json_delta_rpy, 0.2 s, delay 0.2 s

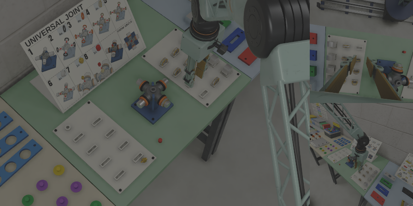R 748 -510 95, -1 2 -100, 0 100 2, 44. Base. Camera 293 255 1359, 33 -40 -86, -74 -68 3

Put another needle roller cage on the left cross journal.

{"arm": {"position": {"x": 0.7, "y": -1.3, "z": -4.1}}}
